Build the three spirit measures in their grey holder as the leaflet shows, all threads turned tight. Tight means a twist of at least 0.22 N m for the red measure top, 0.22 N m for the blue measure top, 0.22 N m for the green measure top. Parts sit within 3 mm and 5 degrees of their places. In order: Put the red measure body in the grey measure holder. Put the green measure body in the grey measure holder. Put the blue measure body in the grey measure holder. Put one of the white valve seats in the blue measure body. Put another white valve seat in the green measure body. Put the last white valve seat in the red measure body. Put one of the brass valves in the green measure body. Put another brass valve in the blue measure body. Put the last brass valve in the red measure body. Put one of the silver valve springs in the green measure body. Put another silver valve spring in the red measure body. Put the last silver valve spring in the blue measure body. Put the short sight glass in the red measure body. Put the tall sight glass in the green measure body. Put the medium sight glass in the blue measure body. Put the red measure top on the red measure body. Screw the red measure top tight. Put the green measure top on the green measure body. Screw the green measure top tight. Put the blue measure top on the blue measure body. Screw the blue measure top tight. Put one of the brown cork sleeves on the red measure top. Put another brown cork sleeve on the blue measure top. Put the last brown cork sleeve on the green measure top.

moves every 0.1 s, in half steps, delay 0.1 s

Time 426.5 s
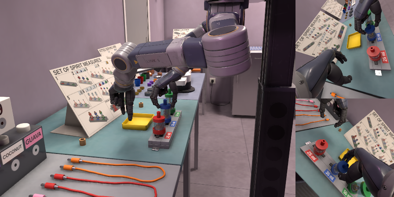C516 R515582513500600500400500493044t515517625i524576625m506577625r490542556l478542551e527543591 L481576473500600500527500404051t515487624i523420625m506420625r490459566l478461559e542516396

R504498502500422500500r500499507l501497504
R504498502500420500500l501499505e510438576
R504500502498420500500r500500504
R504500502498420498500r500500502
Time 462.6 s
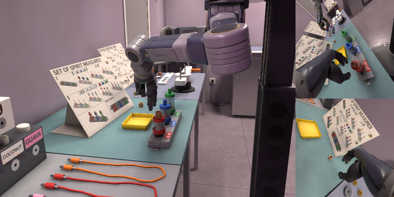C516 R499572607501600499407500463035t515521624i524572625m506571625r490540566l478539560e599522641 L499572481501600500493500400030t515476624i524431626m506430625r490460566l479461560e542515396

R423548520502496502500t500502500i500499500m500499500r500500501l501500500 L424502464500468502500e496498500
R423546518500496502500t500506499i500496499m500497499r500500498l500500499 L438510469500468502500e498498500
R427546518500496502500t499495501i500502501m500503501r500500501l500500501 L457516478500472502500
R429546518502496502500 L475520485500478502500
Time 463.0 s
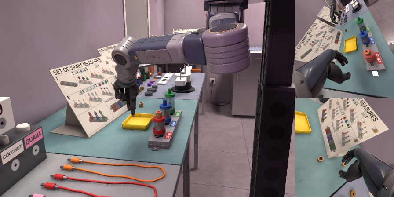C516 R480584612501600500409500459026t515527623i524569625m506569624r490540565l479539559e578528640 L482573474500600501520501402030t515476624i524431626m506430625r490460566l479461560e542515396

R435542517 L490518493500484502500
R449540515502498502500e445514481
R464536510t500499500e461512484
R480530505500498502500e477512487
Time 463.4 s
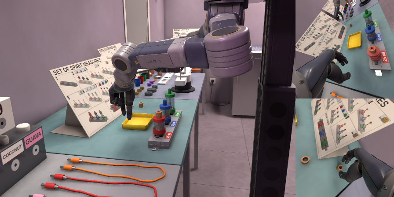C516 R467594615500600501409501458033t515523624i524571626m506571625r490540566l479539559e566531636 L481576473500600501527501404030t515476624i524431626m506430625r490460566l479461560e543516396

R494520502
R500512502
hold
R502500500 L502500500
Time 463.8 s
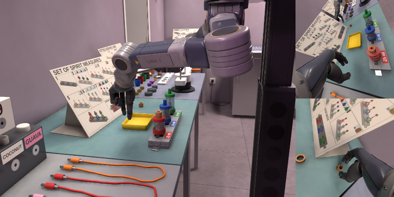C516 R466597616500600500410500457034t515523624i524571626m506571625r490540566l479539559e565533635 L481576473500600501527501404030t515476624i524431626m506430625r490460566l479461560e543516396

R502500500
hold
hold
hold
R502506500
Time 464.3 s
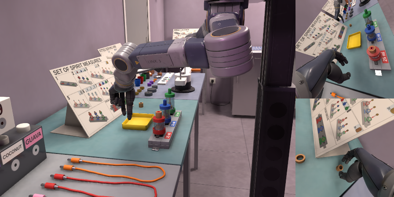C516 R466597616500600500410500457034t515523624i524571626m506571625r490540566l479539559e565533635 L481576473500600501527501404030t515476624i524431626m506430625r490460566l479461560e543517396

R502512500
R502518500
R502520500
R502520498
